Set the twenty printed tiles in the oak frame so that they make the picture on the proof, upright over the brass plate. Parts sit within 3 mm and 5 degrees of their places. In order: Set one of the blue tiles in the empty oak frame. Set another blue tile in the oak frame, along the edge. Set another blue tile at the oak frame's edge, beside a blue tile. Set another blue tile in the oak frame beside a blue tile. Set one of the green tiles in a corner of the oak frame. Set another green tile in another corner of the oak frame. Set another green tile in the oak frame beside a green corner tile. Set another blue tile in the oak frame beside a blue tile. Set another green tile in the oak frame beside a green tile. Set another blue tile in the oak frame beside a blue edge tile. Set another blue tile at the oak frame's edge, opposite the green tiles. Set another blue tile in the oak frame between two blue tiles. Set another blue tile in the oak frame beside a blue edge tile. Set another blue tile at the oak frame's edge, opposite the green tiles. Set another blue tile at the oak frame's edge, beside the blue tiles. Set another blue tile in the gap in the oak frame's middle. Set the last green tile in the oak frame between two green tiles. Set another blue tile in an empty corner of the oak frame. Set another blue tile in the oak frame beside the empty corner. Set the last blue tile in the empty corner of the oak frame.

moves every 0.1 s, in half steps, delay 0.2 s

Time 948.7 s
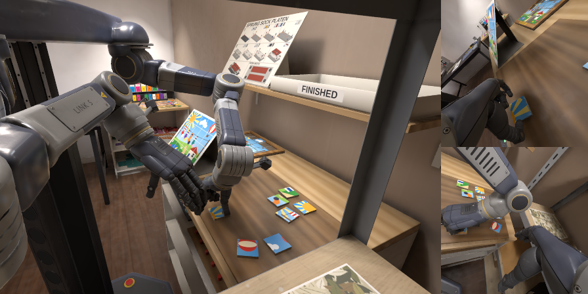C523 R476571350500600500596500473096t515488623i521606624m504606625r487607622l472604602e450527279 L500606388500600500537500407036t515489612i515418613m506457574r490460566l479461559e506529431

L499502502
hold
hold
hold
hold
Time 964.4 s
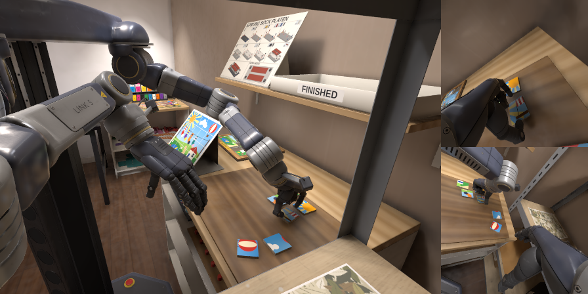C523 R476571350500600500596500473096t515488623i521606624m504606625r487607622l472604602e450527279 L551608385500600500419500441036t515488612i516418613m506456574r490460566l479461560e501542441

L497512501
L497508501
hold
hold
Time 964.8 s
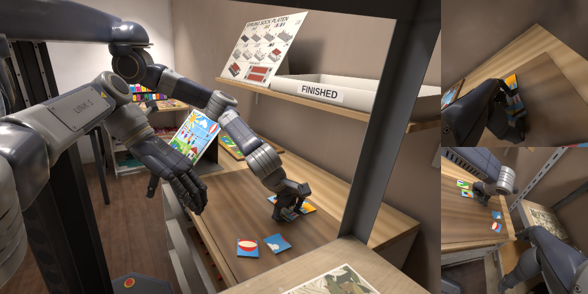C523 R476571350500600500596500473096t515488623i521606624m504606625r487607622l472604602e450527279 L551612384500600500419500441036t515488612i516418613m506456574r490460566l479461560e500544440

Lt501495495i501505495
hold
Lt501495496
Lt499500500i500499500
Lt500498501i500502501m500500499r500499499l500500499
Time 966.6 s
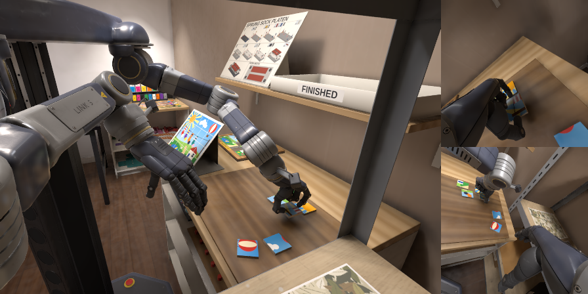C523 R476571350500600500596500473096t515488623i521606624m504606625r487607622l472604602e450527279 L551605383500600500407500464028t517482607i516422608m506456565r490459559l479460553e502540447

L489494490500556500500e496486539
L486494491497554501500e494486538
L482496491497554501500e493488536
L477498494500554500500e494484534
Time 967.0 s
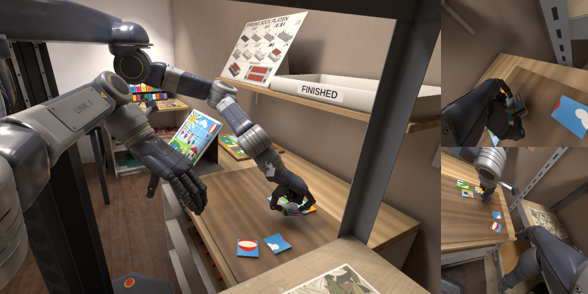C523 R476571350500600500596500473096t515488623i521606624m504606625r487607622l472604602e450527279 L550604380500600501400500506029t516482607i517423608m506455564r490458558l478459552e501537456

L468498495500556500500e494482534
L458498499498556499500e493478536
L452502504498550499500
L450506507500542500500
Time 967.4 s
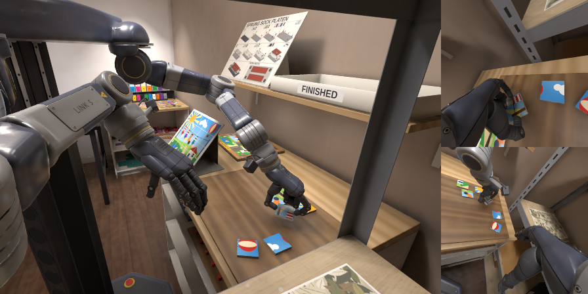C523 R476571350500600500596500473096t515488623i521606624m504606625r487607622l472604602e450527279 L545604378500600501412500547029t516482607i517423608m506455564r490458558l478459552e500533464

L454508509500532500500
L463508508500522500500
L476510506499512502500
L490510503
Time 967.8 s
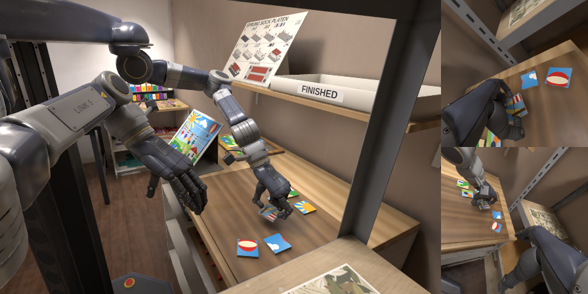C523 R476571350500600500596500473096t515488623i521606624m504606625r487607622l472604602e450528279 L534605379501600500431500573029t516482607i517423608m506455564r490458558l478459552e498530471

L497508501
hold
hold
hold
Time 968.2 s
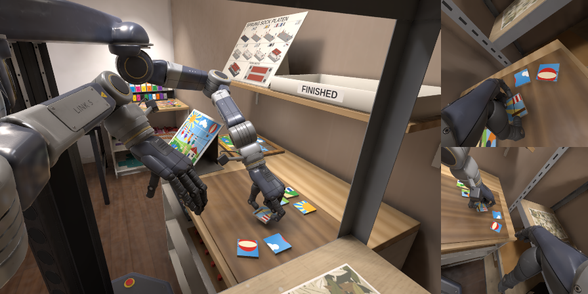C523 R476571350500600500596500473096t515488623i521606624m504606625r487607622l472604602e450527279 L532607380500600500435500576029t516482607i517423608m506455564r490458558l478459552e497530473

L498506499
L498514499
L497516501
L497514501
L498510499
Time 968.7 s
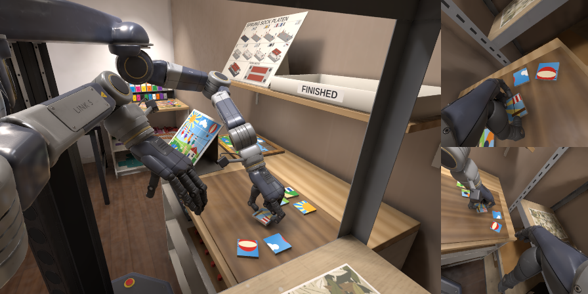C523 R476571350500600500596500473096t515488623i521606624m504606625r487607622l472604602e450528279 L532609380500600500435500576029t516482607i517423608m506455564r490458558l478459552e497531472

L498506499
hold
hold
hold
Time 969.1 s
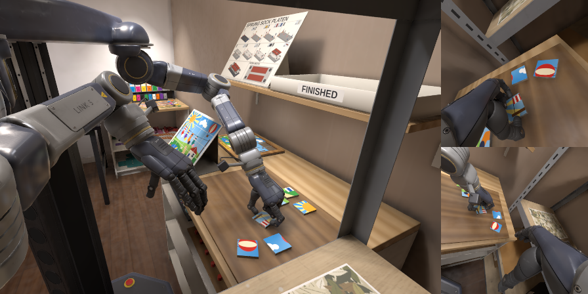C523 R476571350500600500596500473096t515488623i521606624m504606625r487607622l472604602e450527279 L532612380500600500435500576029t516482607i517423608m506455564r490458558l478459552e496533472

Lt500498499i500503499
L498496499t501500500i500501500
L498492499t500502500i500498500
L497488501t499503502i499497503
L497484501t498506505i499495505m500500502r500500501l500500501e505486498
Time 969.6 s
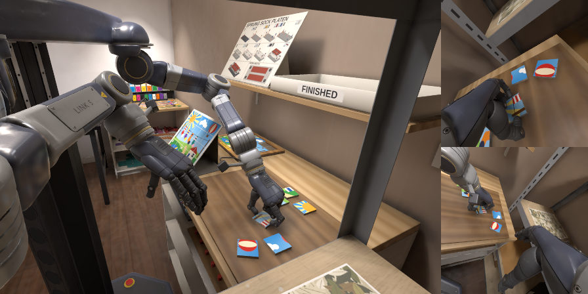C523 R476571350500600500596500473096t515488623i521606624m504606625r487607622l472604602e450528279 L532612380500600500435500576029t516482607i516423608m506455564r490458558l478459552e496533472

L497482501i499497504m500501505r500502503l500500503e507480498
L498480499t500503503m500500506r500501506e505486498
L498482499m500500506l501502505e503492499
L499486502501492498500m500501505r500500504l501502503e500500500
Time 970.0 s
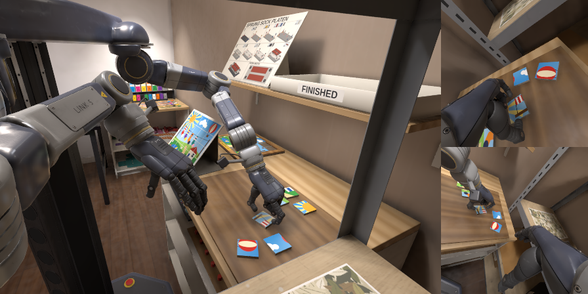C523 R476571350500600500596500473096t515488623i521606624m504606625r487607622l472604602e450527279 L532609380500600500435500576036t515488611i515418613m506455566r490459559l478459553e497530472

L497492501500482500500l501501503
L496496499500470500500r500500502l500500502
L498496499500460500500m500500501
L500496500500450500500
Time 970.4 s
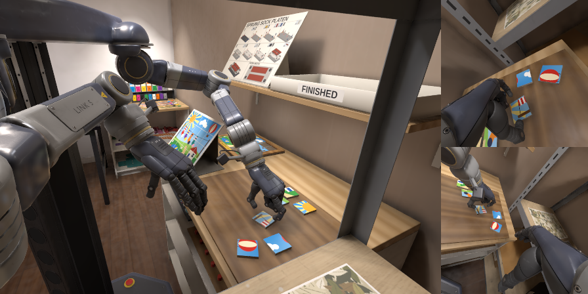C523 R476571350500600500596500473096t515488623i521606624m504606625r487607622l472604602e450528279 L532606380500600500430500572036t515488612i515418613m506457573r490460565l479461558e497531473

L498496499502444501500e502536467
L498496499503442499500
L498496499501442498500
L498498499500442500500e508526450
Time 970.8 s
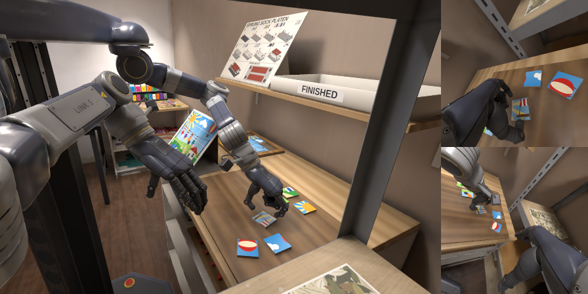C523 R476571350500600500596500473096t515488623i521606624m504606625r487607622l472604602e450527279 L532605380499600500409499542036t515488612i515418613m506457574r490460566l479461559e495540469

L500500500500442500500
L498500499500442500500
L498502499503442499500e505518440
L498502499503442499500
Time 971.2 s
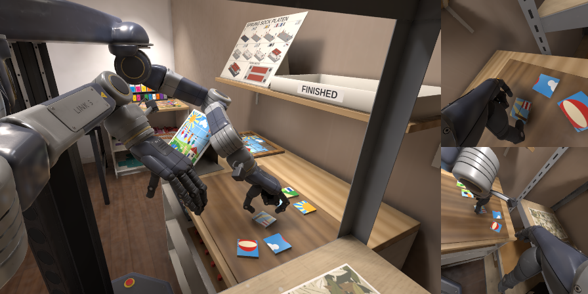C523 R476571350500600500596500473096t515488623i521606624m504606625r487607622l472604602e450528279 L532605380500600499400500498036t515488612i515418613m506457574r490460566l479461559e496546458

L500502500500444500500
L497504501500452500500
L497502501500460500500e502502460
L497502501500472500500
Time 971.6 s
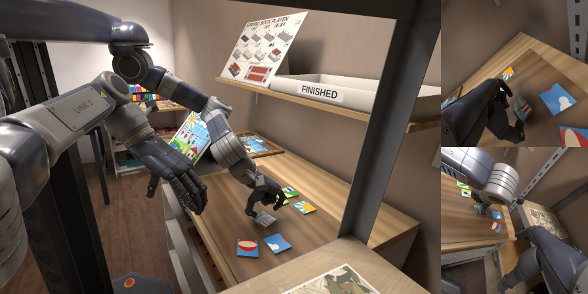C523 R476571350500600500596500473096t515488623i521606624m504606625r487607622l472604602e450527279 L532605380500600500410500456036t515488612i515418613m506457574r490460566l479461559e496550445

L500502500500482500500
L499504502
L499504502
L499504502
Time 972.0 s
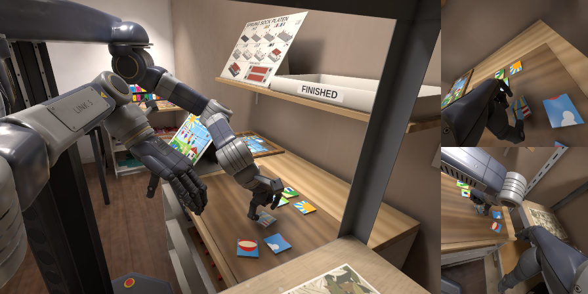C523 R476571350500600500596500473096t515488623i521606624m504606625r487607622l472604602e450527279 L532606380500600500423500436036t515488612i515418613m506457574r490460566l479461559e496551439

hold
hold
hold
L499508497
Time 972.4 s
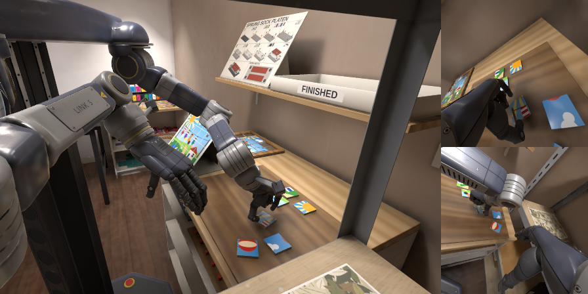C523 R476571350500600500596500473096t515488623i521606624m504606625r487607622l472604602e450527279 L532607380500600500424500435036t515488612i515418613m506457574r490460566l479461559e496552439

L501516496500498500500
L501518498
L500516500
L499512502
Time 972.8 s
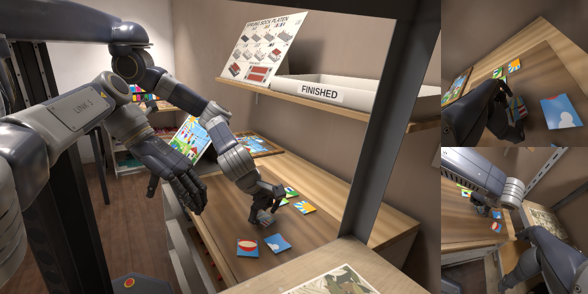C523 R476571350500600500596500473096t515488623i521606624m504606625r487607622l472604602e450527279 L533610379500600500424500435036t515488612i515418613m506457574r490460566l479461559e496552438

L497506501
L497502501
hold
hold
Lt501495495i501505495
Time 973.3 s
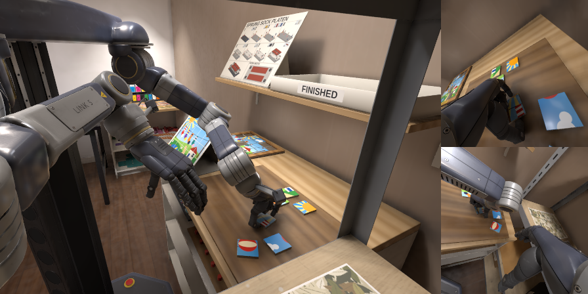C523 R476571350500600500596500473096t515488623i521606624m504606625r487607622l472604602e450527279 L533612379500600500424500435036t515488612i515418613m506457574r490460566l479461559e495553437

hold
Li501504496
Lt500498499i500504499
Lt500499500i500501500
Lt500497500i500502500m500500498r500500498l500500498
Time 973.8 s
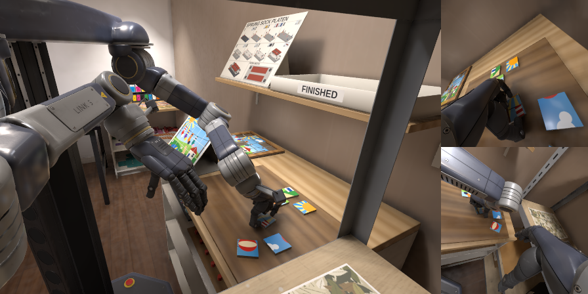C523 R476571350500600500596500473096t515488623i521606624m504606625r487607622l472604602e450527279 L533612379500600500424500435029t516484607i516424608m506457574r490460566l479461559e495553437

L497498501m500500497r500500497
L497492501t501494498i501505498m500500497l501500497
L499484502m500500497r500500497
L500472500t500495498m500500497r500500497l501499498
L504472508m500500497l500500498
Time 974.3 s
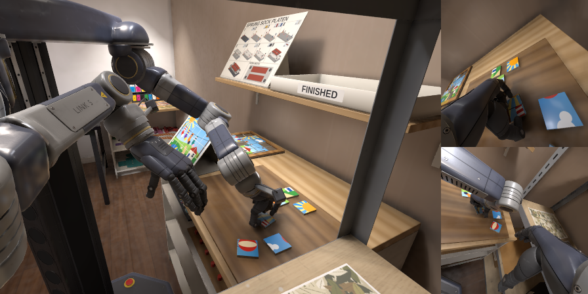C523 R476571350500600500596500473096t515488623i521606624m504606625r487607622l472604602e450527279 L533611379500600500424500435028t517483607i516423608m506457571r490460563l479461557e495553438

L513480524t499496499m500500497r500500497l500500498
L524490545m500500497l500500498e505490538
L536494564500502500500e503488555
L544496584500504500500m500499498r500499499l500499499e495492571
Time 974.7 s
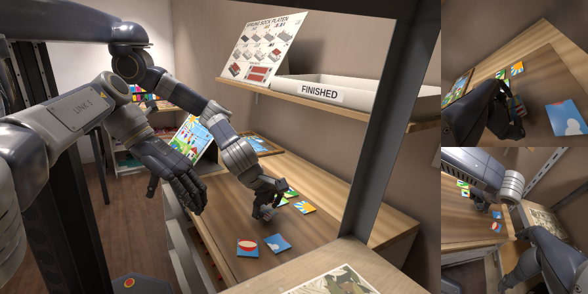C523 R476571350500600500596500473096t515488623i521606624m504606625r487607622l472604602e450527279 L535606382500600500424500435028t517482607i516423608m506456567r490460560l479460554e496552440

L549496599e487492581
L548496607501502498500e482490583
L545496610501504498500r499499499l500499499e477490581
L540498611500504500500e472490577
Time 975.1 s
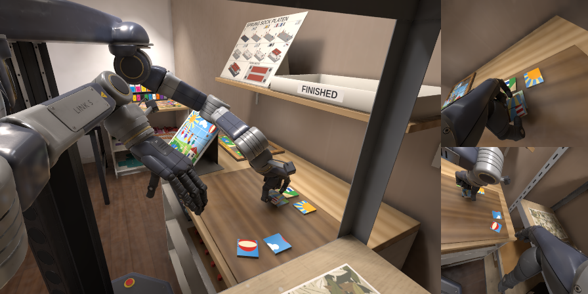C523 R476571350500600500596500473096t515488623i521606624m504606625r487607622l472604602e450527279 L545606402500600500423500436028t516482607i516423608m506456565r490459558l478459553e495550455

L538498612500504500500e467488573
L533496614500504500500e464488570
L528496617500504500500e461488565
L521498616501504498500e458486561
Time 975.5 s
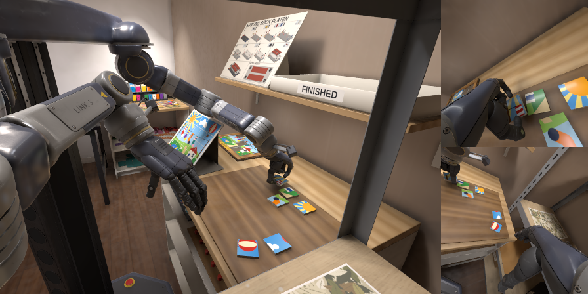C523 R476571350500600500596500473096t515488623i521606624m504606625r487607622l472604602e450527279 L555606427500600500421500439028t516482607i516423608m506456565r490459558l478458552e489547473

L517498617501504498500e456486556
L512498617500504500500e454488551
L506498617500504500500e453488547
L502498618501506498500e450488543
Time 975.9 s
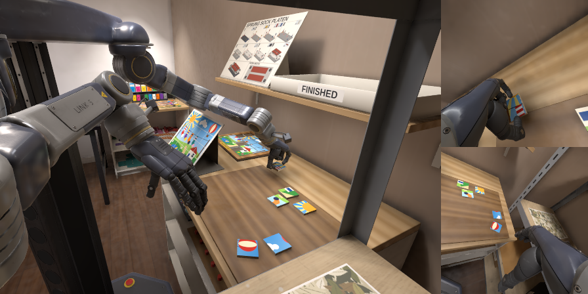C523 R476571350500600500596500473096t515488623i521606624m504606625r487607622l472604602e450527279 L559606453500600500419500442028t516482607i516423608m506456565r490459558l478458552e479544487

L495496618500506500500e449486539
L489498617500506500500e451486535
L485498616501506498500e452486531
L479498616501506498500e454488528
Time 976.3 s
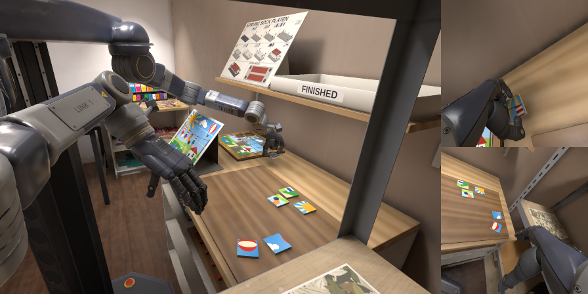C523 R476571350500600500596500473096t515488623i521606624m504606625r487607622l472604602e450527279 L560605480499600500416499445028t516482607i516423608m506456565r490459558l478458552e467542497

L472498616500506500500e455488524
L466498615500508500500e458488521
L463496612500508500500e460488517
L457498610500508500500e463490514
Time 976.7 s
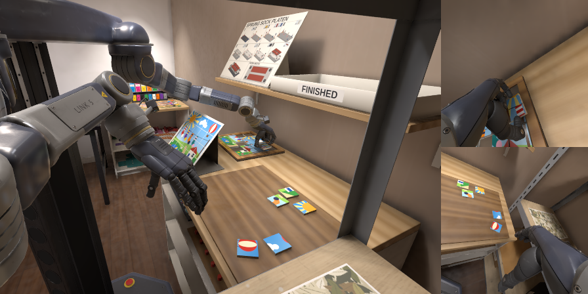C523 R476571350500600500596500473096t515488623i521606624m504606625r487607622l472604602e450527279 L555606506500600500414500450028t516482607i516423608m506456565r490459558l478458552e456539504

L456498609501508498500e466494511
L450498607501508498500
L446498606502510501500
L448498596502510501500
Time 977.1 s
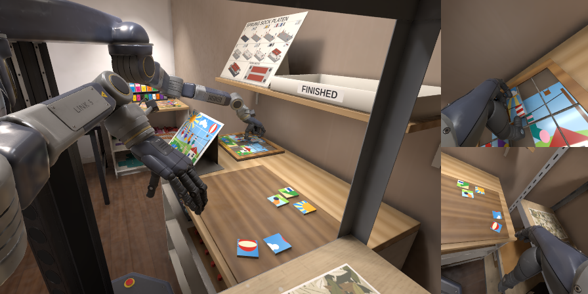C523 R476571350500600500596500473096t515488623i521606624m504606625r487607622l472604602e450527279 L546606531500600500411500455028t516482607i516423608m506456565r490459558l478458552e448536507

L454500579500508500500
L464500557500506500500
L474498537502506501500
L484500520
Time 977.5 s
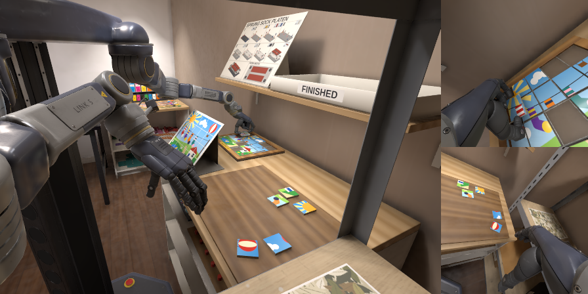C523 R476571350500600500596500473096t515488623i521606624m504606625r487607622l472604602e450527279 L536606551500600499408500460028t516482607i516423608m506456565r490459558l478458552e443538507

L492506505
L496506499
hold
hold
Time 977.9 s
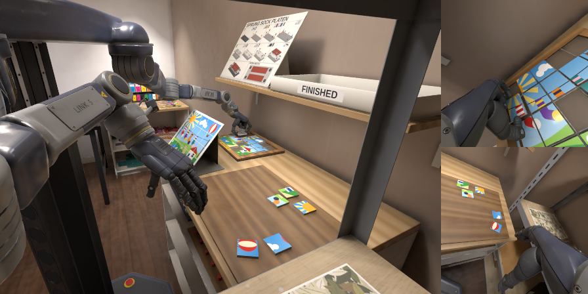C523 R476571350500600500596500473096t515488623i521606624m504606625r487607622l472604602e449527279 L533607555500600500407500462028t516482607i516423608m506456565r490459558l478458552e444539507

hold
hold
L499496497
L500496496
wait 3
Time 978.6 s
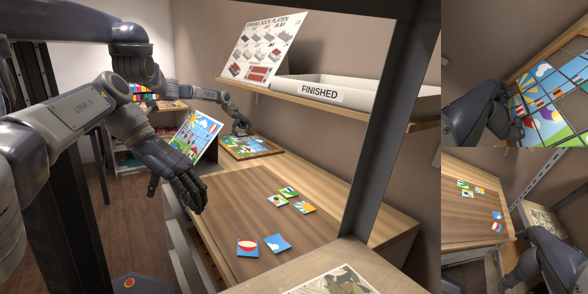C523 R476571350500600500596500473096t515488623i521606624m504606625r487607622l472604602e450527279 L533607555500600500407500462028t516482607i516423608m506456565r490459558l478458552e444540506

L496504499
L497510497
L499512497
L498510499
L498508499
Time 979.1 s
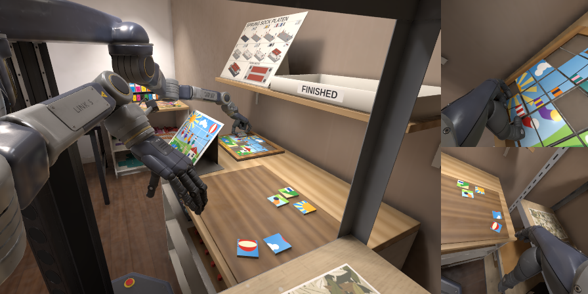C523 R476571350500600500596500473096t515488623i521606624m504606625r487607622l472604602e450527279 L533609554500600500407500462028t516482607i516423608m506456565r490459558l478458552e444540506

hold
L496500499
L496500501
hold
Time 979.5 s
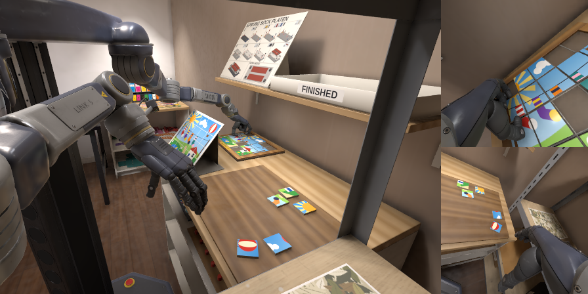C523 R476571350500600500596500473096t515488623i521606624m504606625r487607622l472604602e449527279 L533611555500600500407500462028t516482607i516423608m506456565r490459558l478458552e445541506

hold
Lt500497499i501504499r500499500
L498496499t500499500i500501500
L498492499t500501500i500499500r500501500
